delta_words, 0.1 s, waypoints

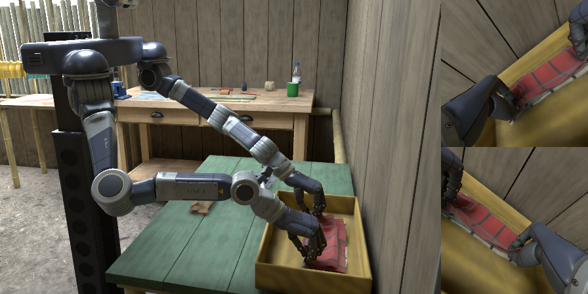R 204 537 814, 22 98 4, 96 -21 -17, 1, tips 15 38 124, 20 51 126, 4 57 124, -13 49 122, -28 51 109. L 257 535 996, 18 97 -14, -92 21 34, 0, tips 14 -39 124, 16 -54 126, 4 -52 124, -13 -47 121, -28 -49 109. Base. Camera 580, -1 30 95, 100 2 0

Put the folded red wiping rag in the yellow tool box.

R right 1 close 1t503523491i499484494m500499499r500501500l500501500 L right 1 down 1 away 2 tipaway 0t504479492i503518493m500504498r500500500l500500500 B500500500
